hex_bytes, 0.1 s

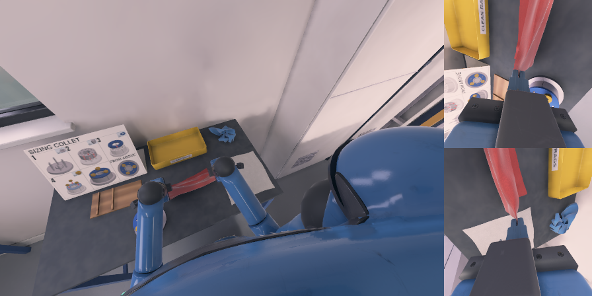R -29 701 362, -17 91 39, -34 -42 84, 2. L -261 699 269, -16 90 40, 34 43 -84, 2. Base. Camera 848, 0 81 58, 100 0 0

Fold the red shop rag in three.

7F778A82684B80B804FBB7FF87082B7B27FC800FFF800800800
